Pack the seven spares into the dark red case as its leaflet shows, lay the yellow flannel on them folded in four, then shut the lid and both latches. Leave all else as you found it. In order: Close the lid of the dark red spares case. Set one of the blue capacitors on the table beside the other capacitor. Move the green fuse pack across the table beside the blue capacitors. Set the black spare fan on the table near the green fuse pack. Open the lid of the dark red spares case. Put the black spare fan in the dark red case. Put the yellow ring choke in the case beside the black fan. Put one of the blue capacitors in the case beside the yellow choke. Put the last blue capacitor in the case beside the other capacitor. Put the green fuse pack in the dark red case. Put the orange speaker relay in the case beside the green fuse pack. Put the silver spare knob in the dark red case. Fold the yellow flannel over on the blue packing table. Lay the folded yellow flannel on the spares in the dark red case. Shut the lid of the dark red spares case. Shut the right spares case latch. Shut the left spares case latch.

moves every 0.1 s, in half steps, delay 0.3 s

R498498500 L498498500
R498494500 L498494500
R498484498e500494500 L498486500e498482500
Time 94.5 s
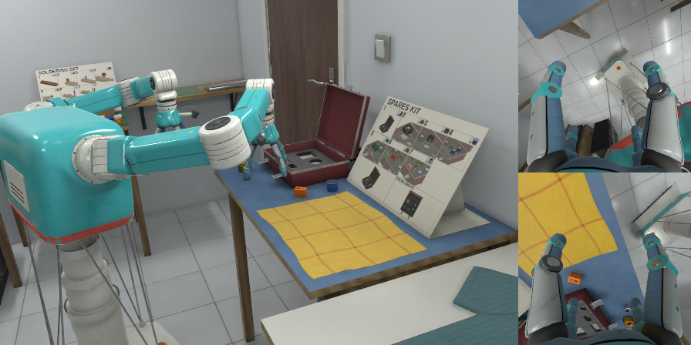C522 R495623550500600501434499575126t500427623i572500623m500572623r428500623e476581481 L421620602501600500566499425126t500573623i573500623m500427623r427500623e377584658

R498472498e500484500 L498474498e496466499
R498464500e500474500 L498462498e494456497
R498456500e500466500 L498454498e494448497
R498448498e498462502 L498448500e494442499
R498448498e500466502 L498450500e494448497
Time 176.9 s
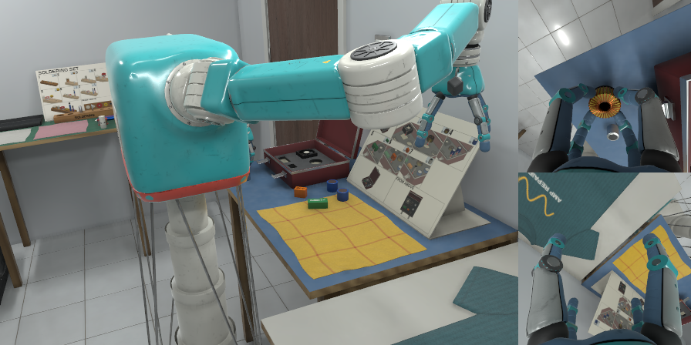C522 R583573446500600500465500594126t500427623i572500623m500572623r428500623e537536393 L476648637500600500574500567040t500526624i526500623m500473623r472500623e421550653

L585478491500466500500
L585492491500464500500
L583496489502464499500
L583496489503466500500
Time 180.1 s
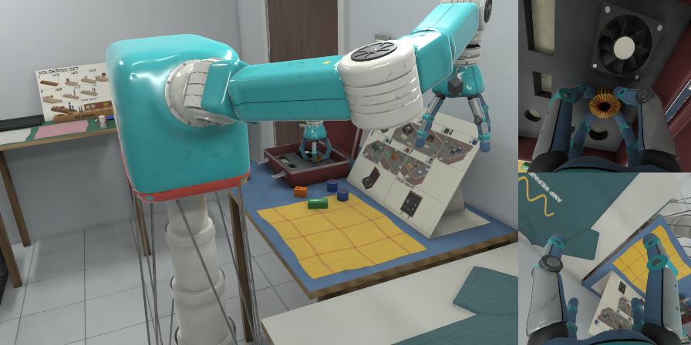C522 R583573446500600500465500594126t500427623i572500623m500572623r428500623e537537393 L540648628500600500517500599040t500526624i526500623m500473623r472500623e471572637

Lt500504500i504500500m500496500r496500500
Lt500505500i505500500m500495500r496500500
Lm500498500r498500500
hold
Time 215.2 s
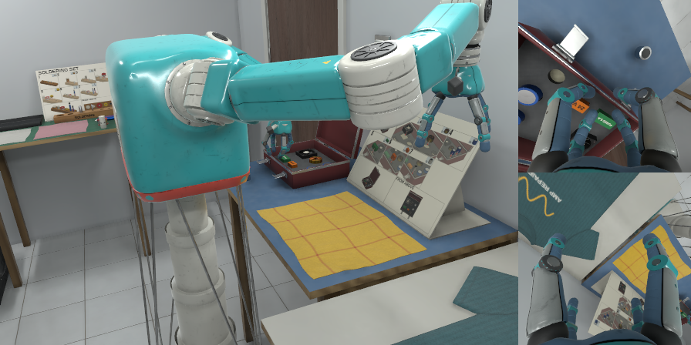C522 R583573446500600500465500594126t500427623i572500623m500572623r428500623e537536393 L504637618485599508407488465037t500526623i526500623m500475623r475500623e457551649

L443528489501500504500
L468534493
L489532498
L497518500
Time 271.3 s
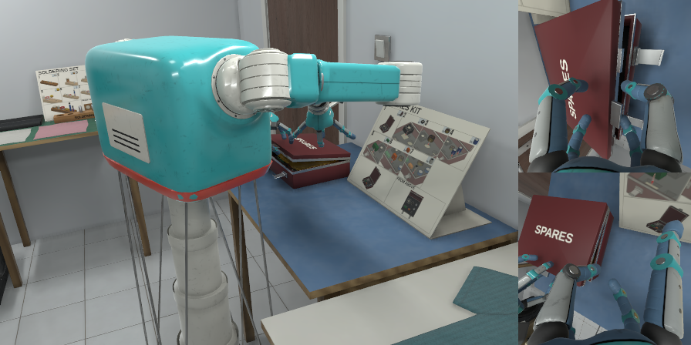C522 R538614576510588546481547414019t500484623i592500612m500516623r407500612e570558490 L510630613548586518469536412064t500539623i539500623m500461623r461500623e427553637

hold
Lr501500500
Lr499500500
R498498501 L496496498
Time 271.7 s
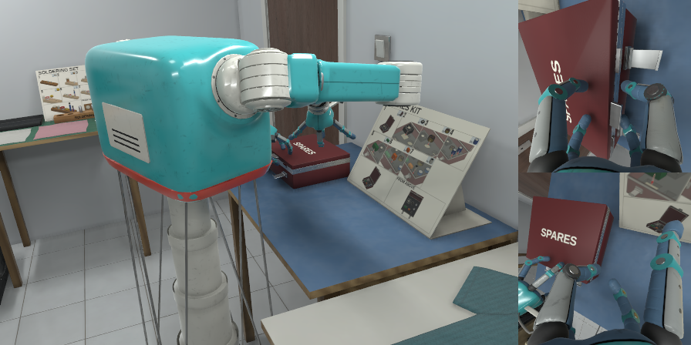C522 R538614576510588546481547414019t500484623i592500612m500516623r407500612e570558490 L509637613551584520470539413064t500539623i539500623m500461623r462500623e426559636

R495502514 L488494494
R492506532 L478488491
R489514554 L480476493
R486520571502500499500 L484470492
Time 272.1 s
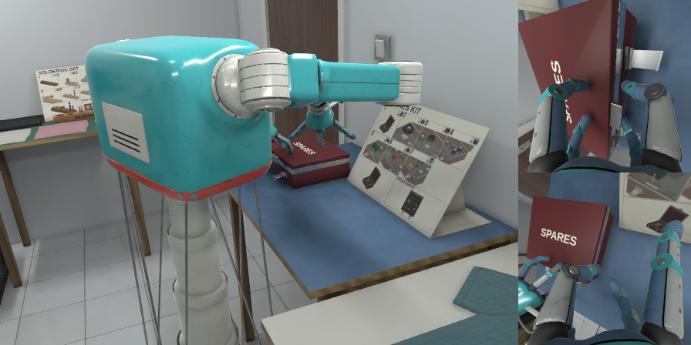C522 R538614576510588546481547414019t500484623i592500612m500516623r407500612e570558491 L509637613551584520470539413064t500539623i539500623m500461623r461500623e426559636

R486524584 L479482479498500504500
R484526588502500499500 L469500463498500507500
R483524586 L463512455497500510500
R485524575503500498500 L464512457497502510500
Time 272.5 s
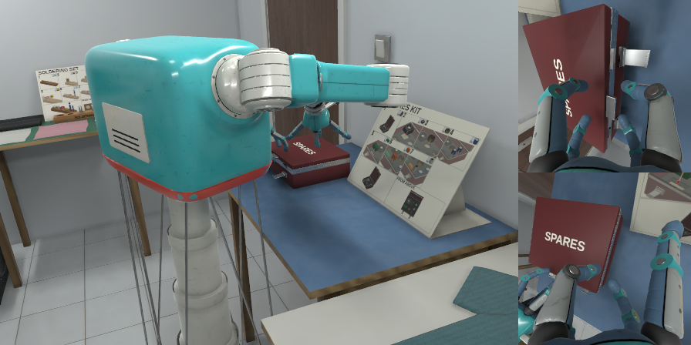C522 R536618588510588546481547414019t500484623i592500612m500516623r407500612e564561500 L505633612551584520470539413064t500539623i539500623m500461623r461500623e423557637

R490532556 L471510462498502507500
R494538535 L478506471498500504500
R497536515 L488502484
R498528504
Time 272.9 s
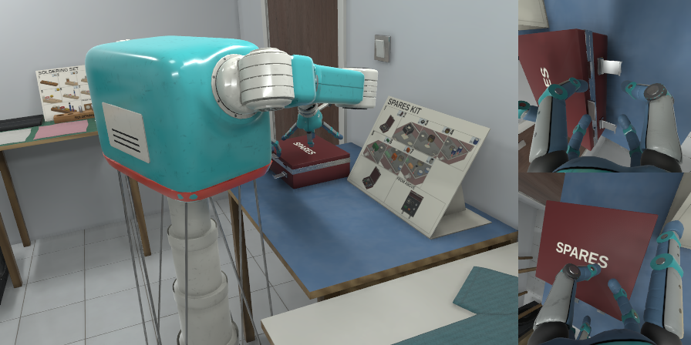C522 R533624606510588547481548414019t500484623i592500612m500516623r407500612e550564514 L498635603546587518467535412064t500539623i539500623m500461623r461500623e423558637

R500522500 L499498498
R499516498
R499516498
R499518498m500504502
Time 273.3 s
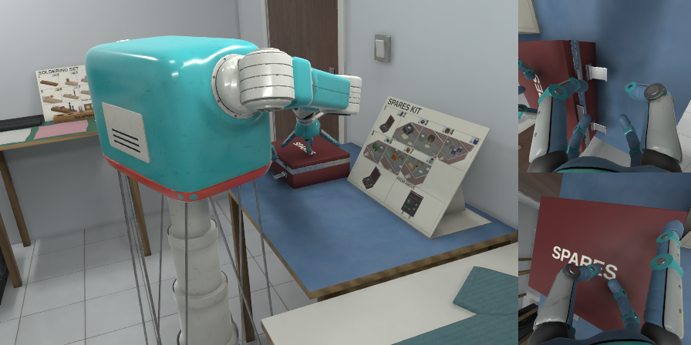C522 R532632611510588547481548414019t500484623i592500612m500516623r407500612e543569518 L495636599544588517467534412064t500539623i539500623m500461623r461500623e423560637

Rm500508504
R500510500m500512505
Rm500514506
Rm500516507
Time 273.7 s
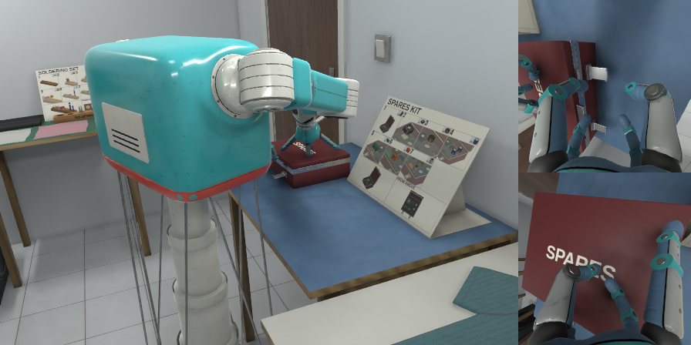C522 R532635611510587547481549415011t500484623i592500612m500508619r407500612e542570518 L495636599544588517467534412064t500539623i539500623m500461623r461500623e423560637

Rm500518508
Rm500520508
Rm500521508 L501498502
Rm500523508 L502500503
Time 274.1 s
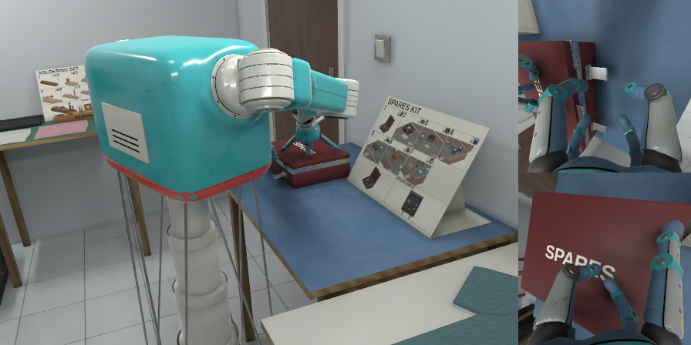C522 R532635611510588547481548414011t500484623i592500612m500508619r407500612e542570518 L495636599544588517467534412064t500539623i539500623m500461623r461500623e423560637

Rm500525509
Rm500526509
Rm500528509
Rm500529509
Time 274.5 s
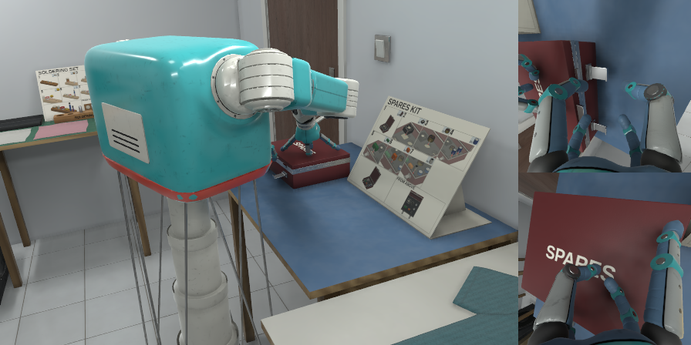C522 R532635611510587547481549415012t500484623i592500612m500509619r407500612e542570518 L495636600544588517467534412064t500539623i539500623m500461623r461500623e423560637

Rm500531509 Lt500496501i499500501m500501501r501500501
Rm500532509 Lt500484503i495500504m500506503r505500504
Rm500534509 Lt500466501i486500506m500513507r514500506
Rm500535509 Lt500452493i481500506m500518506r519500506
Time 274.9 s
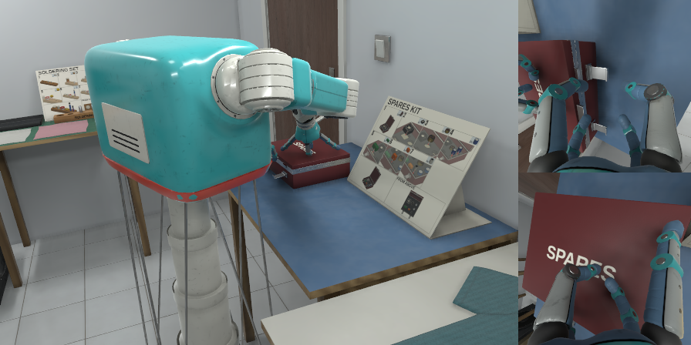C522 R532635611510587548482549415013t500484623i592500612m500510620r407500612e542570518 L495637600544588517467534412064t500539623i539500623m500461623r461500623e423560637

Rm500536508 Lt500453484i483500503m500517504r517500503
Rm500537508 Lm500512501r512500501
Rm500538508 Li494500500r506500500
Rm500539507 Lt500496497i497500499m500502500r504500499
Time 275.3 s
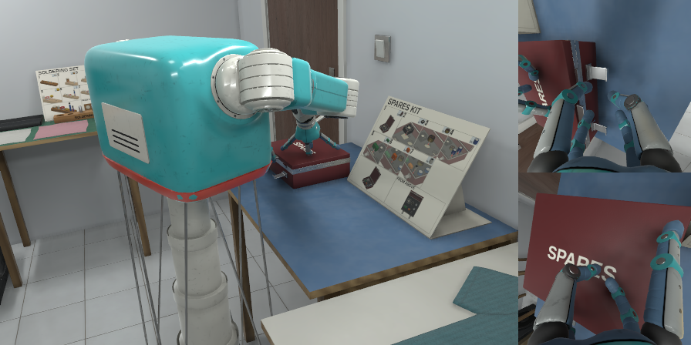C522 R532634611510587548482549415014t500484623i592500612m500511621r407500612e542570518 L495637600544588517467534412024t500507626i530500630m500470630r470500630e423560637

Rm500540507 Lt500501500i490500492m500512493r508500493
Rm500541507 Lt500510505i495500480m500511478r505500479
Lt500513507i499500467m500505464r501500467
Rm500542506 Lt500514507i508500469m500501467r492500468
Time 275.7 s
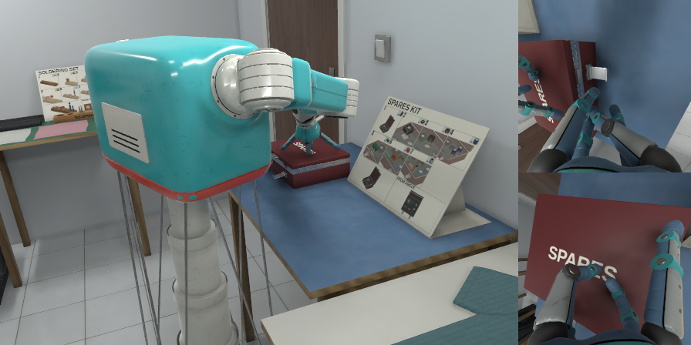C522 R532634612510587548482549415015t500484623i592500612m500512621r407500612e542570518 L495637600544588517467534412000t500482615i519500631m500475632r481500631e423560637

Lt500512506i509500480m500502473r491500480
Rm500543506 Lm500498490
Rm500543506 Lt500505502i504500498m500497497
Rm500544505 Li502500499m500499497r498500499
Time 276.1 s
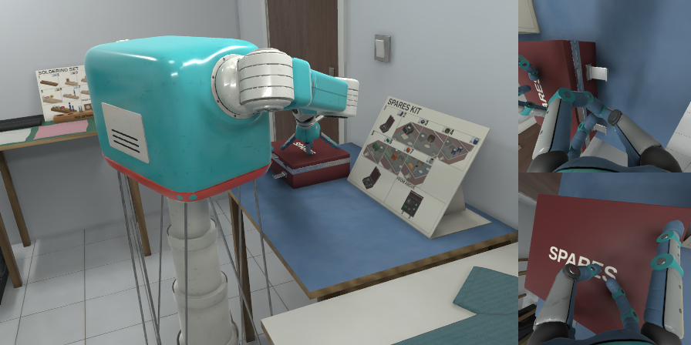C522 R532634612510587548482549415015t500484623i592500612m500512622r407500612e542570518 L495637600544588517467534412000t500492620i513500600m500482604r487500600e423560637

L500506493m500500497
Rm500545505 L500518480t500501500m500501498
L500534470
Rm500545505 L502550466e525544483
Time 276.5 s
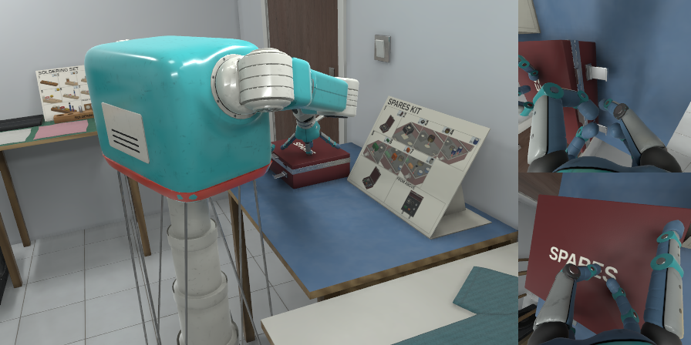C522 R532634612510587548482549415016t500483623i592500612m500513622r407500612e542570518 L495637600544588517467534412006t500499623i519500591m500480593r481500591e423560637

L502554470
L503548485
L512534499
L523516507
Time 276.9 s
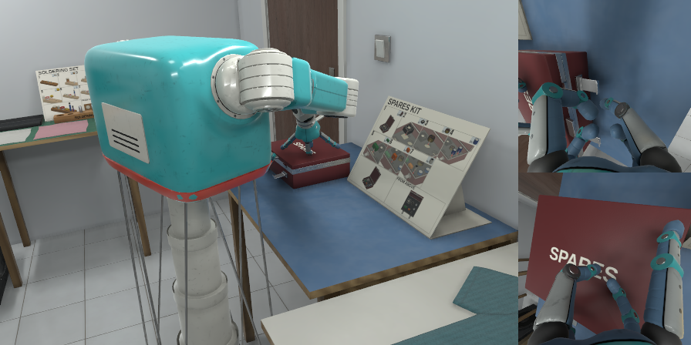C522 R532634612511587548482549415017t500483623i592500612m500514622r407500612e542570518 L495644594544588517467534412006t500500623i519500591m500481591r480500591e427567634

L533502513
L535498513
L525488509
L505474504498498501500
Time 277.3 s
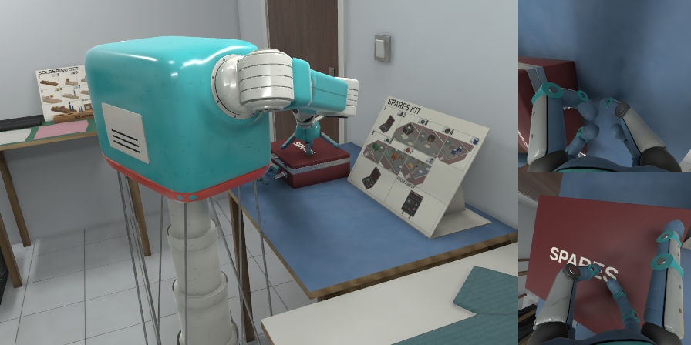C522 R532634612511587548482549415017t500483623i592500612m500514622r407500612e542570518 L498652592544588517467534412006t500500623i519500591m500481591r480500591e430573632

L494466499494490499500
L497468500489478496500
L504472502486472495500t500499500
L510474503485470494500
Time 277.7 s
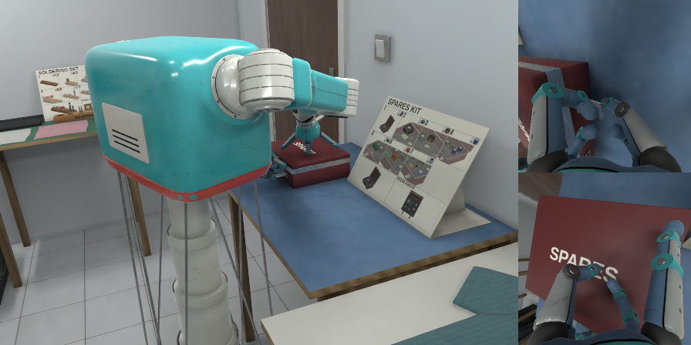C522 R532634612510587548482549415017t500483623i592500612m500514622r407500612e542570518 L503650594544588517467533412007t500501623i519500591m500481591r480500591e433571632

L512476503485470494500
L514478505486468495500
L518482507489472496500
L520486507491480495500
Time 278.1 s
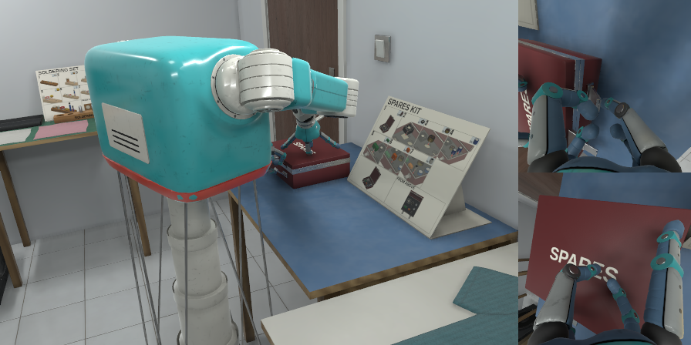C522 R532634612510587548482549415017t500483623i592500612m500514622r407500612e542570518 L503643594544588517486525404006t500500623i519500591m500481591r480500591e430570632

L518490507493488498500
L514494505
L511496504
L511498504
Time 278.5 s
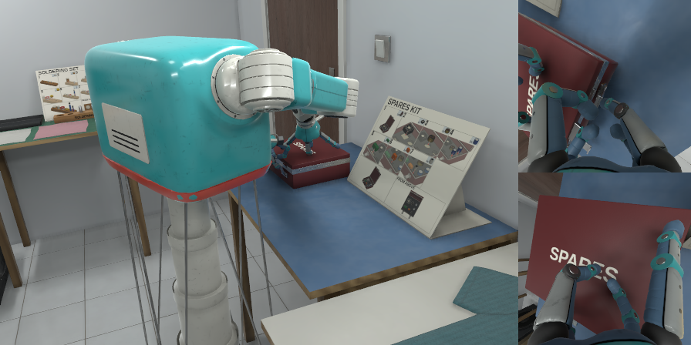C522 R532634612510587548482549415017t500483623i592500612m500514622r407500612e542570518 L507640596544588517506516402006t500500623i519500591m500481591r480500591e430571632

L515498506
L518498507
L515498506
Lt500502501
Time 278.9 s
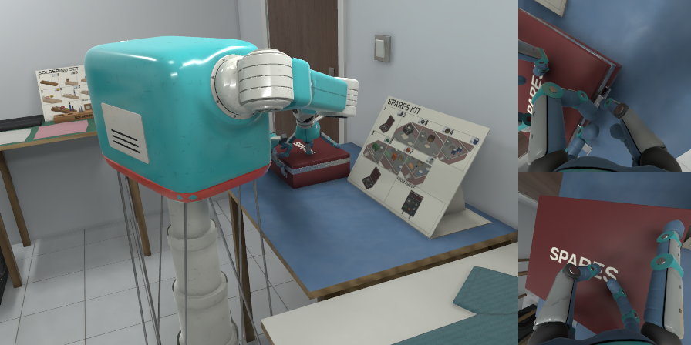C522 R532634612511587548482550415017t500483623i592500612m500514622r407500612e542570518 L508639596543589517508514401005t500499623i519500591m500481591r480500591e431571632

L503498510
L487498513
L462500519504504499500t500501501
L438504528510514503500t500499500
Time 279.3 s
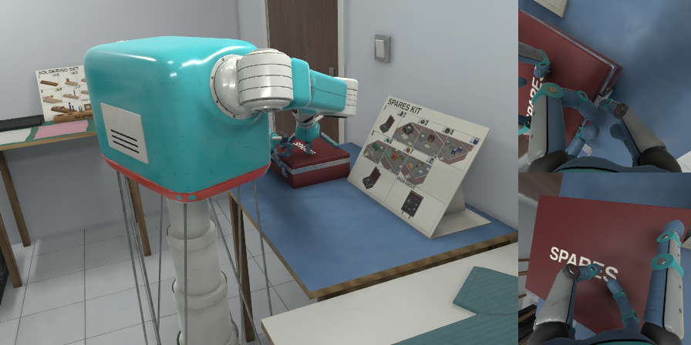C522 R532634612511587548482550415017t500483623i592500612m500514622r407500612e542570518 L509639596543589516508514401005t500499622i519500591m500481591r480500591e432571632

L433506541515522506500
L440508554516524508500e447460520
L451508561516526508500
L456510564517526509500
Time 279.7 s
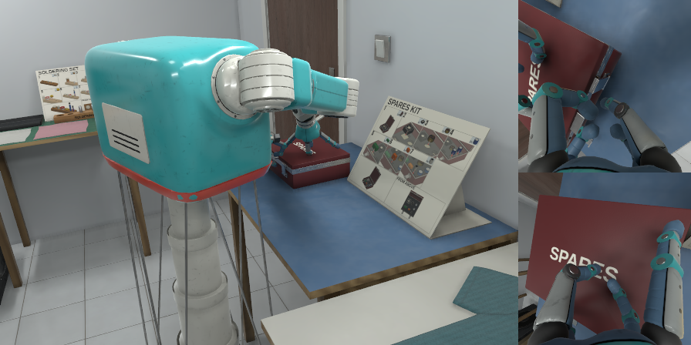C522 R532634612510587548482549415017t500483623i592500612m500515622r407500612e542570518 L502640601544588518504518402007t500501624i519500591m500481591r480500591e424569634

L459512565517526509500
L462514562515524509500
L469520552512518506500
L478530540508512504500
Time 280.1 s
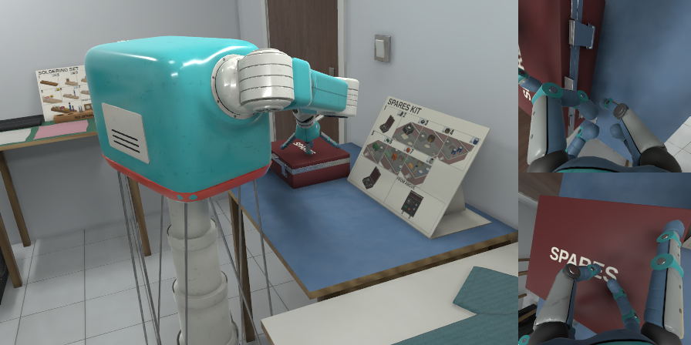C522 R532634612510587548482549415018t500483623i592500612m500515622r407500612e542570518 L490642613542588521484531406006t500500623i519500591m500481591r480500591e414561638

L487534525505508504500
L497530512
L502522503
hold
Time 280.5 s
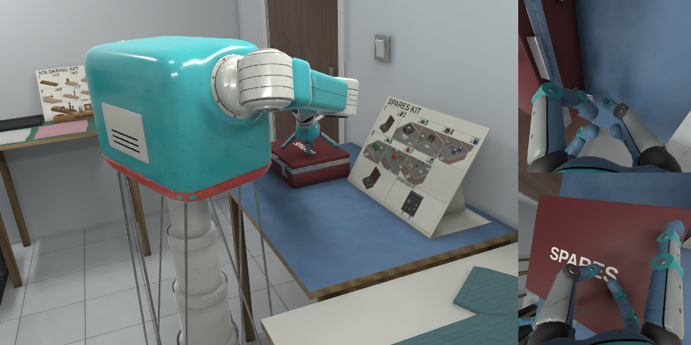C522 R532634612511587548482549415018t500483623i592500612m500515622r407500612e542570518 L483647625541588524469538413006t500500623i519500591m500481591r480500591e407558639

hold
hold
hold
L515498506
